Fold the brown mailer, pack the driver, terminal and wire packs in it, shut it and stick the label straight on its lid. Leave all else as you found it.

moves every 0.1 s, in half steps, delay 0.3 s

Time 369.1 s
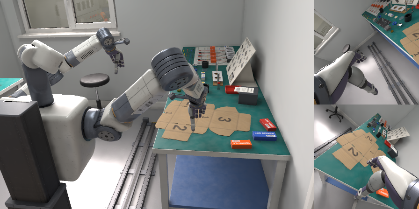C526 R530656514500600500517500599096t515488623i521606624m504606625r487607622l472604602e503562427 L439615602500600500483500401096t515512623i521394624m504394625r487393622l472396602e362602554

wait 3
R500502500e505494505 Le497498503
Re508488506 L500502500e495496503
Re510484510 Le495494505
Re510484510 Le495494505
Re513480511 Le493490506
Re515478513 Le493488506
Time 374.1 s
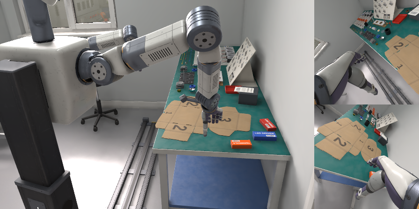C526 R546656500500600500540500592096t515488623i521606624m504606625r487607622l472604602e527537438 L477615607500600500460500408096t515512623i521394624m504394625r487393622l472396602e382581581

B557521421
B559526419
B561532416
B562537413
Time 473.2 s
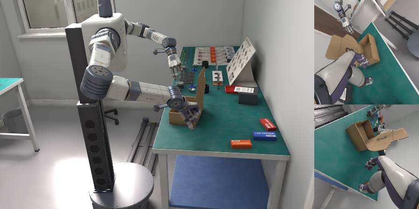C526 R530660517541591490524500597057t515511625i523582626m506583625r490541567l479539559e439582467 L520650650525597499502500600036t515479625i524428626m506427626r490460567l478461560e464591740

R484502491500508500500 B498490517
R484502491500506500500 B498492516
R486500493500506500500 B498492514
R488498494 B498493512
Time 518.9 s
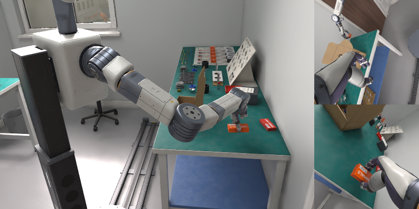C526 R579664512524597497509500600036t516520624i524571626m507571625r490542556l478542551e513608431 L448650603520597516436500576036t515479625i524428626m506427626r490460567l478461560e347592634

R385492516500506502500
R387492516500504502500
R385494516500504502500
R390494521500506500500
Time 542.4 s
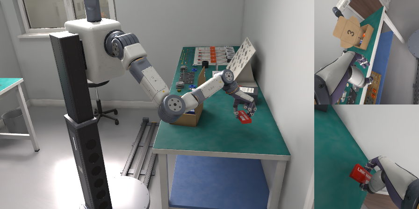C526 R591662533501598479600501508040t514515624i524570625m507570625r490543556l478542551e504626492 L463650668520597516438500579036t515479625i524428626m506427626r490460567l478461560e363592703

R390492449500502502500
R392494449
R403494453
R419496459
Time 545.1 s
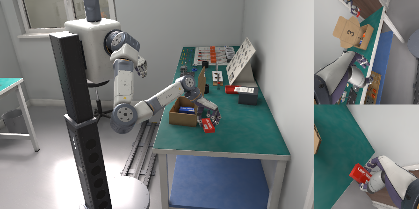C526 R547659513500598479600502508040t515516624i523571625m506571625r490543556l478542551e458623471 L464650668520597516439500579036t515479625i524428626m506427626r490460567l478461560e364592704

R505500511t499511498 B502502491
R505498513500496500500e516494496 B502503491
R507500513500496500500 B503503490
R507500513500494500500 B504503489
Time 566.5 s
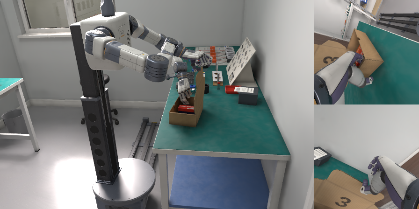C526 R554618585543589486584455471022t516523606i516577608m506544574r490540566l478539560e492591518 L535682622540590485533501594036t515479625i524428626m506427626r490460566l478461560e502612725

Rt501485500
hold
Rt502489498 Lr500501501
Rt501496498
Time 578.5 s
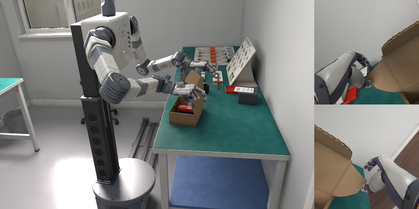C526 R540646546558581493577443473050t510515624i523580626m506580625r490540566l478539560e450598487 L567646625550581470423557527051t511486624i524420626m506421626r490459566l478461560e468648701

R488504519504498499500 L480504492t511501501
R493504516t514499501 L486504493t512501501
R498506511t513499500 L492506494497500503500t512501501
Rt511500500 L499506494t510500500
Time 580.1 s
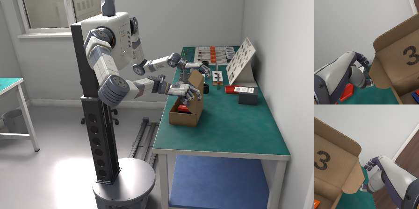C526 R534647552559581499577443473051t517514624i523580626m506580625r490540566l478539560e449601488 L559647624547581464423557527051t517486625i524420626m506421626r490459566l478461560e462648704

R497500533516480500500t500499501 L478502476486522509500
R503502532512480506500 L484502473492520512500t500500501
R505504530507484511500 L484504473501516512500
R498512527504488516500 L483512479507510515500
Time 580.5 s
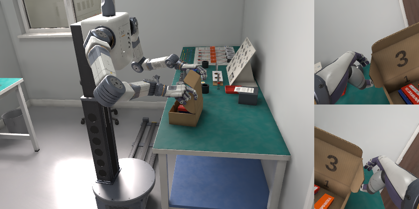C526 R530648558561577515578443475051t515514624i523580626m506580625r490540566l478539560e445600486 L552648621539578451423557529051t516486624i524420626m506421626r490459566l478461560e460644711

R490520519505494521500 L481522490509506521500t502500500
R483530514505496523500t503500500 L479530499510504524500
R482534510507500523500t503499500 L481534504509502522500
R481536508506500519500e509498502 L479536507506500519500t503502500
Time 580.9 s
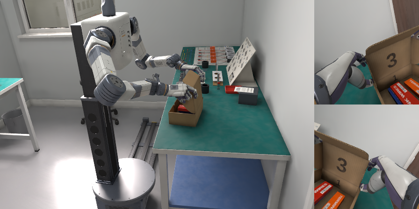C526 R531649564554580526584449481051t514514625i523580626m506580625r490540566l478539560e446599486 L548649617526580446422551537051t514486625i524420626m506421626r490459566l478461560e467641716

R481538506506500515500t503498500 L479538507506498515500
R479538507 L477540507
R475540508500500500500 L477540507500500500500t502502500i500503500
R478534509498500492500 L477536507496500493500t502502500
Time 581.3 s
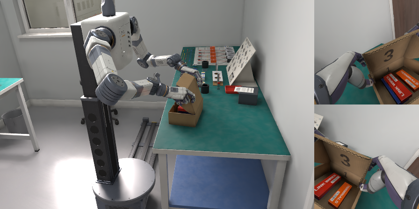C526 R527656567541586531591464480051t515515624i523580626m506580625r490540566l478539560e447599487 L544656617513586451416536541050t514485624i524419626m506420626r490459566l478461560e469639717

R481530506496500491500 L483530506496500491500
R489522505496500493500t501501500i500499500 L488522503498500490500i499505500
Rt501506500i500497500m500497500r500500499l501500499 Li499505499
Rt500509500m500495500r500500497l501500497 Li499505499
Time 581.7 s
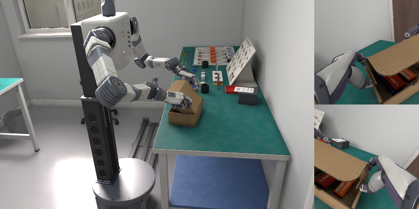C526 R522663568540586531591465480054t515513624i524582626m506581625r490540566l478539560e446602488 L540663619512586451416535541053t515487624i524418626m506420626r490459566l478461560e464640718

Lt502499500
Rr500500497 Lm501499500
Rt502503500m500497500r500500497l500500497 Lt503498500i499504500
R500498498t502500500i500499500r500500497
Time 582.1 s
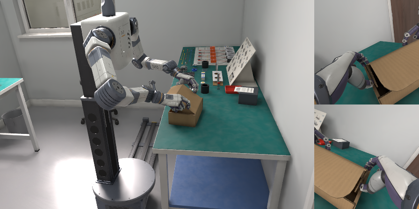C526 R521665568543585530590461481051t514515624i524580626m507581625r490540565l479539559e445605488 L538665619516585450417539540053t515488624i524420625m506421626r490459566l478461560e460640718

R498492492t502499500m500498500r500501498l500501498 Lt503497500
R495480489498502502500t502498500i499500500
R491468486497504505500i500499500r500501501l500501501 Lt502497500i499505500
R485456489494506512500t501496500i500501500m500501500r500500502l500500502e506466488
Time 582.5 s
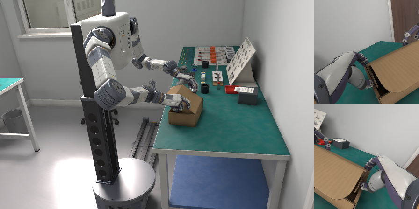C526 R521665568543585530590461481047t514518625i524580626m507581625r490540562l479539555e445605488 L538666619516585450417539541053t515488624i524420625m506420625r490459566l478461560e460640718

R482448492490508519500 Lt501497500
R479442499485510526500r500500502l500500502 Li499505500
R478442509484512528500t500499500r500500502l500500502 Lt501497500
R482450527482512531500r500500502 Lt501497500i499505500
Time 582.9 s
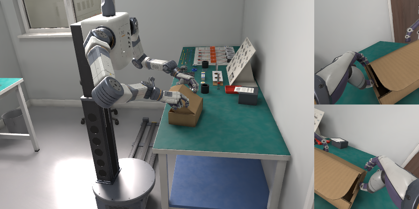C526 R519660566540587527591464479048t515516625i524579626m507579625r490541562l478540556e444601486 L538665619516585450417539540052t516487624i524419625m506420625r490459566l478461560e460640718

R491460543482512531500r500500502e605494546 Lt501497500
R505472567484510528500r500500502l501500501e630502573 Li499506500
R517482584483510526500e637512598 Lm500499499
R521494592486508522500e622520610
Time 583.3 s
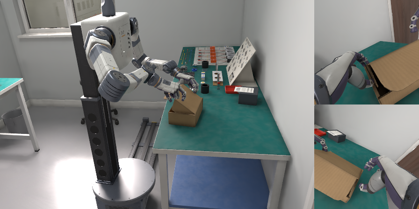C526 R514649567525595516594479475051t515514624i524580626m507580625r490540564l478540558e452595487 L538665619516585450417539540051t515486624i524420625m506420625r490459566l478461560e460640718

R518504586488508517500l500499501e598520607
R509518568490506510500 Lm500500501
R501524549493504504500 Lt501498500m500501501
R494530526495502497500
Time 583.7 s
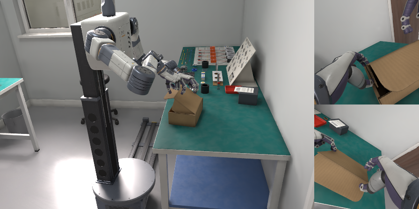C526 R516645582508600504595494470051t515514624i524580626m507580625r490540566l479540559e478597504 L538665619516585450417539540051t515486624i524420626m506420625r490459566l478461560e460641718

R492530510497502495500
R492526502499500494500
R494518501
hold
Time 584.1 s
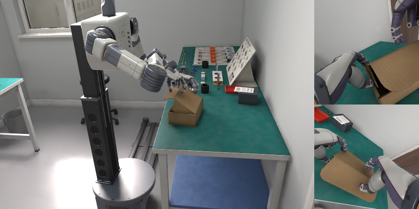C526 R516649592504600499594496467051t515514624i524580626m507580625r490540566l479539560e487602518 L538665619516585450417539540051t515486624i524420626m506420625r490459566l478461560e460641718

hold
R500502500 Lt502499500
Li499503499
hold
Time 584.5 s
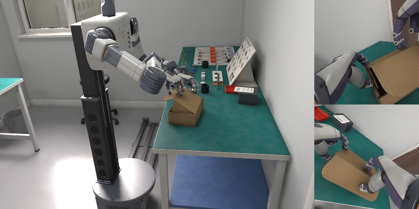C526 R515653593507600498594493467051t515514624i524580626m507580625r490540566l479539560e487604519 L538666619516585450417539541049t514485624i523422626m506420625r490459566l478461560e460641718

Li500502499
L500500502t502499500i500502500
L501498506
L504494509i500501500
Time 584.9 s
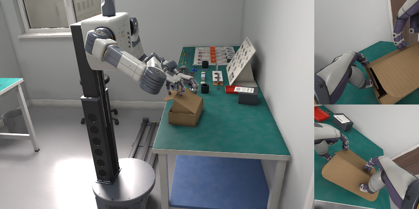C526 R515653593507600498594493467051t515514624i524580626m507580625r490540566l479539560e487604519 L538666619516585450417539541049t515486624i523422625m506420625r490459566l478461560e460641718

L511490514500504500500t502500500
L518488514502508500500t500501500
L529490510502516500500t499501500i500498500
L537492500504522499500
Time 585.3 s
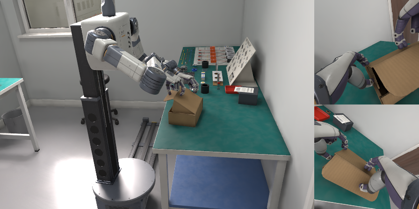C526 R515653593507600498594493467051t515514624i524580626m507580625r490540566l479539560e487604519 L539665620516585450417539541049t516485624i524423625m506420625r490459566l478461560e460640719

L547496489506530499500
L550500478506536499500
L554502475508538498500
L556502477508538498500
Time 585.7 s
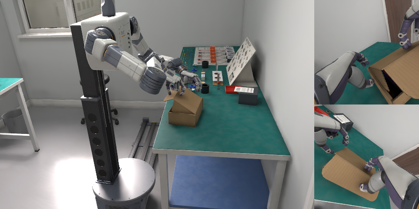C526 R515653593507600498594493467051t515514624i524580626m507580625r490540566l479539560e487604519 L545663621510586450423538551050t516486624i524421625m506420625r490459566l478461560e472633725

L556502477508538498500
L556502475505538497500e576470454
L548502468505538497500
L541502464505538497500
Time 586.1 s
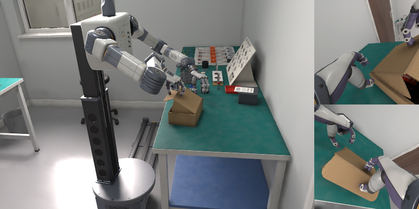C526 R515653593507600498594493467051t515514624i524580626m507580625r490540566l479539560e487604519 L555664617499589454440536571050t515486624i524421625m506420625r490459566l478461560e495619725

L525506455508540498500
L511512448508540498500
L494518440507538496500
L483522434507538496500
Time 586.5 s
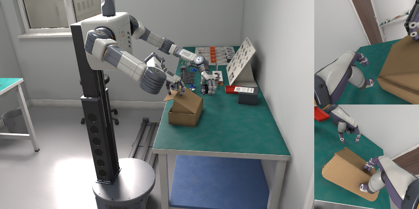C526 R515653593507600498594493467052t515514624i524580626m507580625r490540566l479539560e487604519 L564665610489591459461534586050t515486624i524421625m506420625r490459566l478461560e508616714

L476524432507538496500
L476522430507538496500
L474524432508536498500
L474524438506534499500e521492413
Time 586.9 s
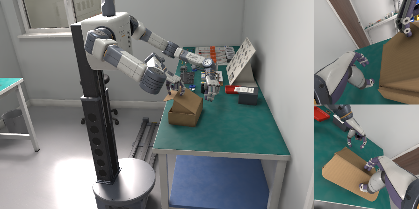C526 R515653593507600498594493467051t515514624i524580626m507580625r490540566l479539560e487604519 L562668599481593468487529595050t515486624i524421625m506420625r490459566l478461560e515619697

L477524452506528499500
L480522466503520497500
Rt500500499 L483518479502512498500
L488514492502506500500
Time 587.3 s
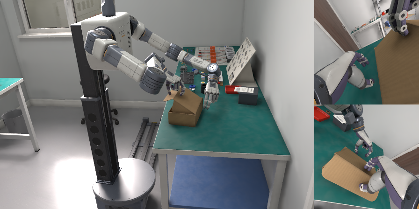C526 R515653593507600498594493467052t515514624i524580626m507580625r490540566l479539560e487604519 L556673586475594478511525596050t515486624i524421625m506420625r490459566l478461560e520619679

hold
L500504500
hold
Rt500500501
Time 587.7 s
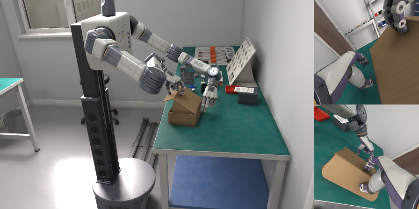C526 R515653593507600498594493467051t515514624i524580626m507580625r490540566l479539560e487604519 L553677583475595482519523595050t515486624i524421625m506420625r490459566l478461560e520619672

hold
R500500500500500498500 L496500501
L492502502
R498500500500500498500 L487504505
R496500501499500496500 L483506506
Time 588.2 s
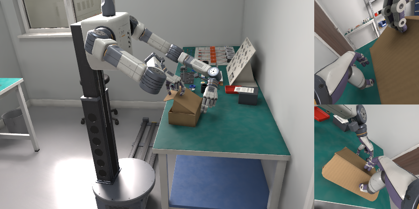C526 R515653593507600498594493467051t515514624i524580626m507580625r490540566l479539560e486604519 L553677583475595482519523595050t515486624i524421625m506420625r490459566l478461560e520619671

R498504500496500491500 L483506506
R500508502494500481500 L488504503
R504514499492502475500e508506517 L494502501
R511518495492502475500
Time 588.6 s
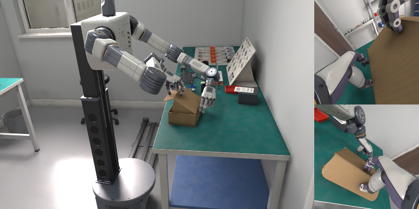C526 R515653593509600497594491467051t515514624i524580626m507580625r490540566l479539560e487604519 L551678584475595482519523595050t515486624i524421625m506420625r490459566l478461560e519620674

R519520494494500481500
R525520492t501502500 Lt502501500i500499500
R526520490500500500500 Li500499501
R526522488
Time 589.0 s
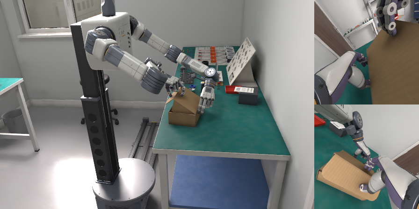C526 R517656592524597492591475468053t515512624i524580626m507580625r490540566l479539560e488606522 L550678584475595482519523595050t514486624i523421625m506420625r490459566l478461560e519620675

R517524492498500498500t502505500 Lt503501501i501499501
R504526499495500487500t501506500
R493526504493500477500t501507500
R485524506491500471500t501507500e503526532 Lt504501500
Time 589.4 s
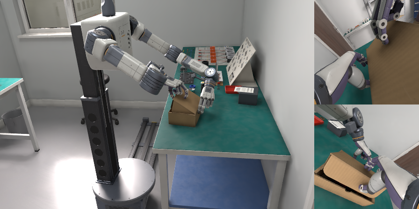C526 R521659591525596492591474468055t515510624i524580626m507580625r490540566l479539560e487606521 L550678584475595482519523595050t513486624i523420626m506420625r490459566l478461560e519620675

R484520504489502472500t501508500e506524534 Li500500499
R487514505493502477500
R491510504494500485500i500499500
Lt504501500
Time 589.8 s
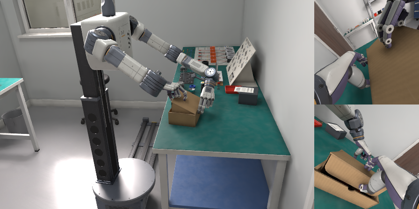C526 R519664591539591487586459470053t515513624i524580626m507580625r490540566l479539560e487610524 L550678584475595482519523595051t514486625i524420626m506420625r490459566l478461560e519620675

Rm500499500
hold
Lt505502500
Rt501500500i500502500m500502500
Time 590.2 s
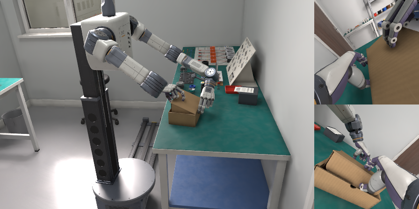C526 R518665592547587484582451471051t515515625i524581626m507581625r490540566l479539560e487613528 L550678584475595482519523595051t514486624i524420625m506420625r490459566l478461560e519620675

R496502501503500505500t500499500m499503500
R490504502505500511500i500503500
R485506506506500519500t500499500i500501500m500501500
R483508506508500527500t500499500
R485512506510500533500t500498500e492496481 L498502500500500500500
R490514502512500534500t500498500m500496500e493490479
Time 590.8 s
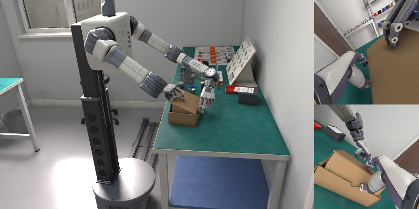C526 R517665592542589486584455470056t515513624i524584626m506584625r490540566l479539560e487613527 L550678584475595482519523595051t515487624i524420625m506420625r490459566l478461560e519620675

R496514501512500534500i499497499 L500500500t501500500
R498514500512500534500t500499500i499497499m500494499
R498512500509500529500i500499500m500493499
R500510500507500521500 Lt500499500
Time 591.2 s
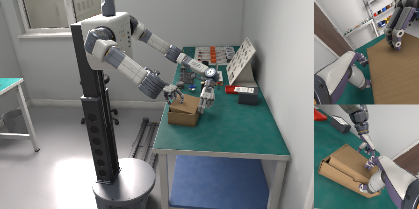C526 R514668593523597492591476468059t515512624i524584626m507587626r490540566l479539560e485612524 L550678584475595482519523595052t517487624i524420625m506420625r490459566l478461560e519620675

Rm500495500
Lt499499500
hold
hold
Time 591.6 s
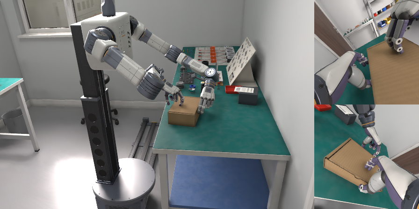C526 R513670593506600498594494467056t515511624i523583625m506581625r490540566l479539560e484611521 L550678584475595482519523595052t517487624i524420625m506420625r490459566l478461560e519620675

R502494500m500500501 L502500500t499500500
R502486500m500501501 L506500499
R504476499m500502500 L512500497
R504470499m500502500e509482496 L513500495
R504472499 L511500495
R502478500m500501500 L507498496
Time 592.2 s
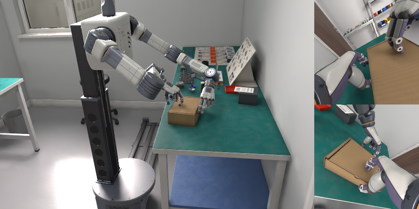C526 R513669593505600498594495467056t515511625i524583625m506580626r490540566l479539560e484611520 L550678584475595482519523595051t516486624i524420625m506420625r490459566l478461560e519620675

R502488500 L506500499
hold
L500500500
hold
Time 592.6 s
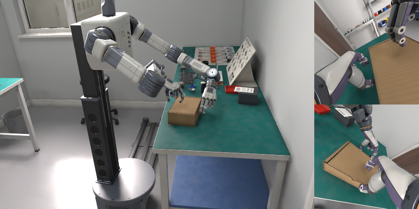C526 R514664593505600498594494467057t515511625i524583625m507582625r490540566l479539560e485608520 L552678583475595482519523595051t515486624i524420625m506420625r490459566l478461560e519620672

hold
R498494500t500512500i500488500m500488500 L506492507t500488500i500512500m500512500
R498488500 L512482516
R498478498500498500500t500511500i500488500m500488500 L522468526t500492500i500508500m500508500
R498472498500494500500t500511500i500487500m500487500 L527462535498498500500t500491498i499504499m500504498r500500499l501500499
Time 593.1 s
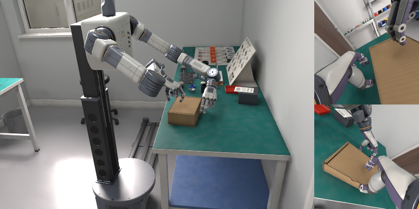C526 R514663593505600498594494467057t515511625i524583625m507583625r490540566l479539560e485608520 L552678583475595482519523595051t515486624i524420625m506420625r490459566l478461560e519620672

R498468492500488502500t500510500i500488500m500488500 L529458538498494498500t500498500i500502500m500502500r500501500l501500500
R499472488500480502500t500510500i500494500m500494500 L527460539497490497500t500493498i500504499m500505498r500500499l500500499
R502480481500472500500t500505500i500496500m500496500e488460456 L522470532495488497500t501483495i499510498m499510497r500500497l500500498e501488547
R503488479500466500500m500499500e482454449 L514480525493484497500t500498500i500501500m500502500r499500500l500500501
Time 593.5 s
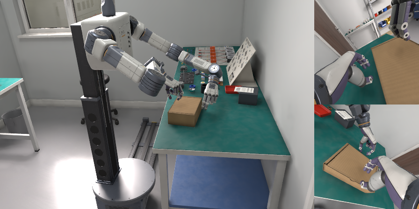C526 R513659593505600498595494468030t515524625i524568626m507568626r490540566l479539560e485606519 L556673587475595481519524595029t515475624i524431625m506431625r490459566l479461559e521617675

R504492474500464502500t500504499i499496499m500496499r500500499l500500499 L511486520493482495500t501492499i499503500m500503500r500500498l500500499
R504494474498462502500t500502500i500499500m500499500r499500500l501500500 L508486519493482495500t499511504i501494502m501494503r500500502l500500502
R504494474498462500500r499500500 L508488519493484495500
R504494472500460500500i500501500m500501500r500500501 L509488521493482495500t499509502m500495501
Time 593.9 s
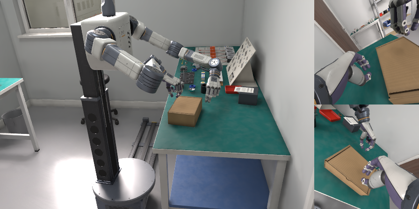C526 R514655590505600499599495486013t515532625i524560626m507560626r490540566l479539560e483599511 L561666594479595476511526596009t516463621i523438624m506439623r490460564l479461558e521615685

R506496472500460502500 L511488520493482495500
R506496474500462502500 L508488519495482495500
R506496474500462502500e465456463 L510488518495482495500
R504494474500462502500r500500499 L508488519493482495500
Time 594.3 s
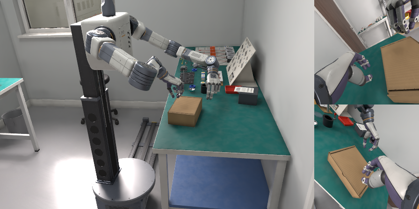C526 R514654585504600499599496512010t515534625i524559626m507559626r490540566l479539560e476591500 L563664597485594469500531595024t515472625i524433625m507433626r490460566l478461560e518616693

R504492474498462502500 L508488519493482495500
R504494474498462502500 L508488519493482495500
R506496472500462500500 L511488520493482495500
R504496474500462500500 L510488518493482495500
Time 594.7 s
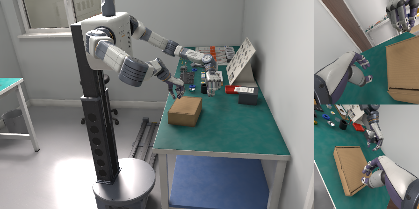C526 R515653579503600500592497539010t515534625i523559625m507559625r490540567l479539560e468583492 L565661601493593464489535593026t515473624i524433626m506432625r490460566l478461560e515617701

R504494474500462502500e492444492 L510488518493482495500
R504494474498460502500 L508488519493484495500
R506494474498462502500e500444500 L511488520495484495500
R504496474498462502500e500456502 L508490519495482495500
